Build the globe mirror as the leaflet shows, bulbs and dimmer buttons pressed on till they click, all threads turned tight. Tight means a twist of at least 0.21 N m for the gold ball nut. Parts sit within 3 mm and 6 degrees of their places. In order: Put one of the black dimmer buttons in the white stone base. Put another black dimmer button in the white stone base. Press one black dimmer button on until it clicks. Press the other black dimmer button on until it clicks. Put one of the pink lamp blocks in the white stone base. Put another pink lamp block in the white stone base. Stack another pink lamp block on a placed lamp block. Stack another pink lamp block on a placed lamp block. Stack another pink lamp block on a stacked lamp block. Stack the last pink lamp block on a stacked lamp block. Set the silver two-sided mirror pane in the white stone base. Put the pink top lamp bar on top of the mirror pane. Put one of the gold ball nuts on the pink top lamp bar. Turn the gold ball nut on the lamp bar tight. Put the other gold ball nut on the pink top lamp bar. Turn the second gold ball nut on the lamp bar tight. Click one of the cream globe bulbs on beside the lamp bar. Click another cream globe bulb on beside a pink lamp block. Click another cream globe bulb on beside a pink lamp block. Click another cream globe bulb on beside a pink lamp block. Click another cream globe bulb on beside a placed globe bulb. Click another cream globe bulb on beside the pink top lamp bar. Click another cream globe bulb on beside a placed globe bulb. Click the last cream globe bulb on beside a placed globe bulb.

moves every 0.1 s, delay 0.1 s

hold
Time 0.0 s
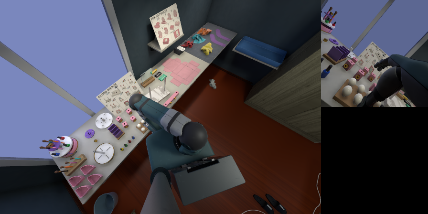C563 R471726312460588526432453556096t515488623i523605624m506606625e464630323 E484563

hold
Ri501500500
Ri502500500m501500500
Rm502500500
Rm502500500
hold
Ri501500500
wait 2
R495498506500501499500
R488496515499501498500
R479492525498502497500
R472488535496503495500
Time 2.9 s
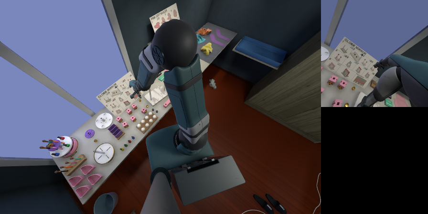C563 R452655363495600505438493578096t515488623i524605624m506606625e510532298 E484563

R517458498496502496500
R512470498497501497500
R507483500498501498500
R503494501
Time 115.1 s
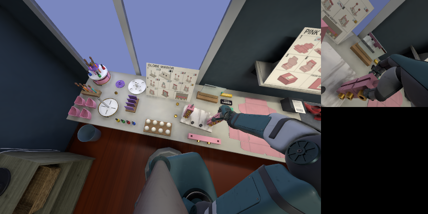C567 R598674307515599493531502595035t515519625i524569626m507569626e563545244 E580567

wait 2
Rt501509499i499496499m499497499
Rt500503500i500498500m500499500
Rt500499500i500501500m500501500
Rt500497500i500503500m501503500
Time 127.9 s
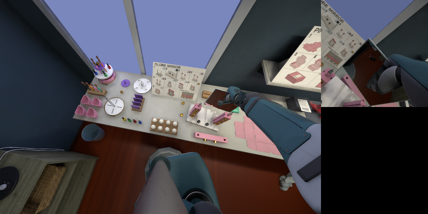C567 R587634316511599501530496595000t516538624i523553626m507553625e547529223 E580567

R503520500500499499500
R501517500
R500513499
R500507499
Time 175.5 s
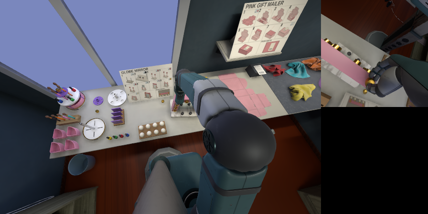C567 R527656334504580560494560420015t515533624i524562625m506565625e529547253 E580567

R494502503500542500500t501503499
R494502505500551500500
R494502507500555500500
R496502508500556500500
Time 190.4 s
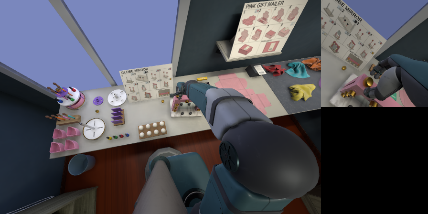C567 R527655336511599498481505598036t515521624i523572626m506572625e533540246 E580567

R495507495519461471500
R496508495518466472500
R497508496515473475500
R498506497510483483500
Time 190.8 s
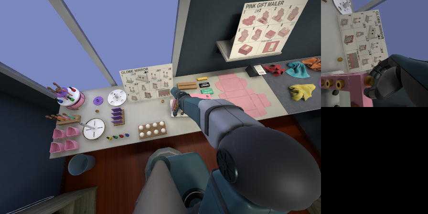C567 R526657336539586533438498579036t515521624i523572626m506572625e531540245 E580567

R499503499504493492500
R500500500501498498500
hold
hold
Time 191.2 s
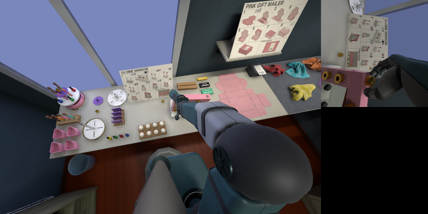C567 R526658336544579543430500571036t515521624i523572626m506572625e530540246 E580567

Rt500505500i501493500m500495500
hold
Rt500505500i500493500m500495500
Rt500505500i500493499m500495500
Rt500504500i500498499m500495500
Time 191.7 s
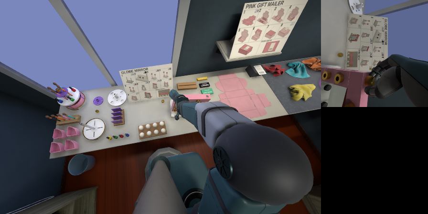C567 R526658336544579543430500571025t515527624i524566626m506567625e530540246 E580567

Rt499500500m500495500
Rt500506499i499494499m500498499
Rt501515496i498489498m500494497
Rt502524492i498485496m500490495
Rt503524491i498485495m500489495
R501500500497503503500t503525491i497484495m499488495
R501500501493508508500i497484495
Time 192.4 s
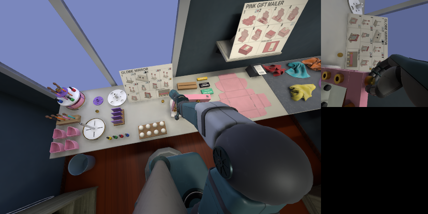C567 R526658336544579543430500571019t515529624i525564626m507564625e530540246 E580567

R501499502489514514500
R502498503487521518500m500489496
R503498503488525521500
R503499502490527521500
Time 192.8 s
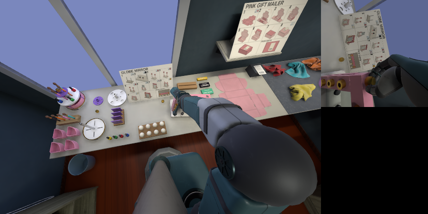C567 R526658336531593519450499587019t513529624i524564626m506563625e531540246 E580567

R503498502493528521500
R504498501495529521500
R504499500498529520500t507524491i497484494
R504499500500529520500
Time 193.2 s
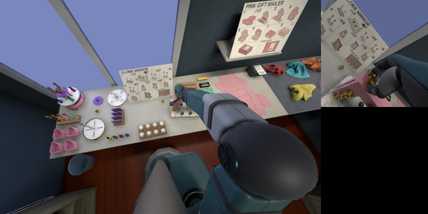C567 R527658336508600501486500599018t513530624i525564626m506562624e533541247 E580567

R503499499502529521500
R503500498505528521500
R503501497508527521500i496483494m500492497
R502501496510526522500
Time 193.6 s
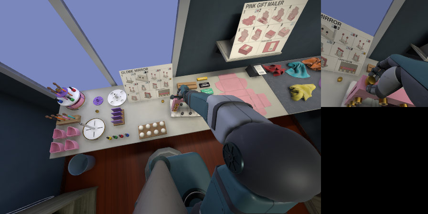C567 R527658336478597507529500596018t514530624i525564626m506561624e534541246 E580567

R502502497511523521500
R501502497511518517500
R500501498508511512500
R500500500504505506500
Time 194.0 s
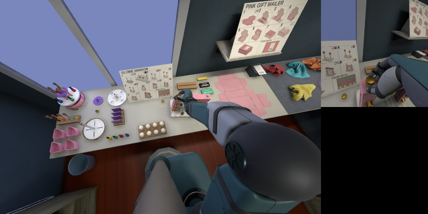C567 R528658335455583534561500579018t514530624i524565626m506562624e535541247 E580567

R499500500t507524491
hold
hold
Rt504513497i499491498m500496499
Rt499500500i500500501m500499500
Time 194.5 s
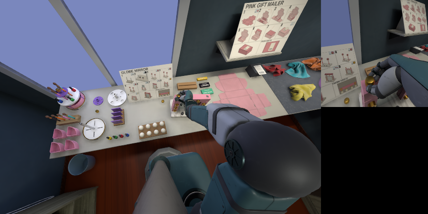C567 R528658335454581537563501578019t513529624i525566627m506562624e535541247 E580567

Rt500498500i500502500m500502500
R499500501t500496500i499504499m500504500
Rt501492500i500510498m500510500
Rt502492500i499508499m500510501
Rt502496500i500503499m500506501
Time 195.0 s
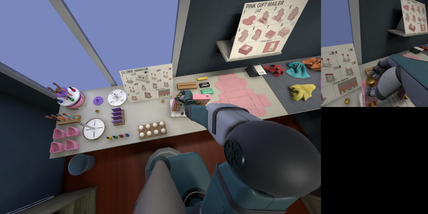C567 R527658335454581537563500578032t513523624i524572626m506569624e535541247 E580567

Ri500499500m501503501
R499500501497496495500
R498498503492488488500i500499500
R497498504488479480500
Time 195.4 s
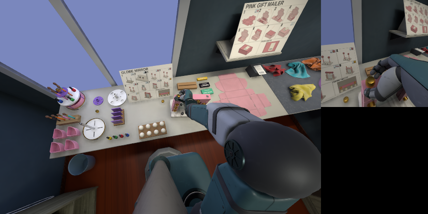C567 R527658336457584532559500581037t515521624i524573626m507572625e535541247 E580567

R496498504487471474500
R495498503489465471500m500499500
R495498502493462471500
R495499501498461472500
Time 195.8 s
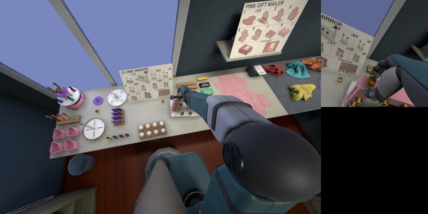C567 R527658336492600501509499600037t515521624i524573625m507573625e534541247 E580567

R494500499502461472500
R494500498507461471500
R495501496511462471500
R496502495514468473500
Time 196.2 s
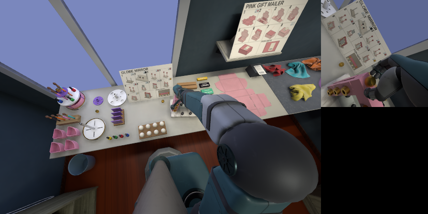C567 R526658336531593518451499587037t515521624i524573625m507572625e531540246 E580567

R498502495515475478500
R498502497511484485500
hold
R500500500501499499500
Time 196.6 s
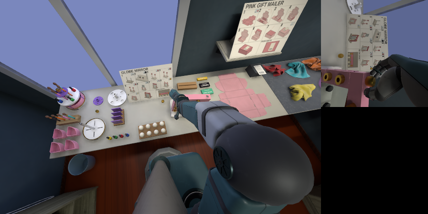C567 R526658336543580541431500572036t515521624i524572625m507572625e530540246 E580567

R501500499500500500500
hold
R500500500
Rt500504500i500495500m500495500
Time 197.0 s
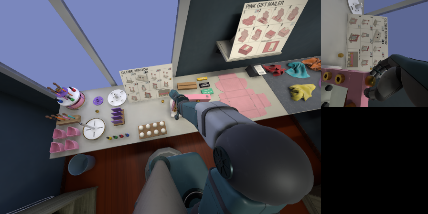C567 R526658335543580542431500572036t515521624i524572625m507572625e530540246 E580567

hold
Rt500504500i500495500m500495500
Rt500503500i500495500m500495500
Rt500503500i500495500m500495500
